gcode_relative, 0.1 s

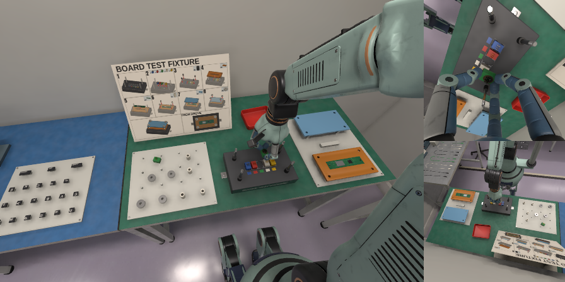R 337 -27 126, -1 0 -100, 100 3 -1, 16, tips 0 -33 148, 7 4 146, -6 4 146. Base. Head -10 56. Camera 50 198 643, 55 -10 -83, -17 -98 0

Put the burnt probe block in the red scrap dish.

G91 G1 X21.0 Y-5.8 Z6.0 A0.0 B-0.1 C7.3 S1.7
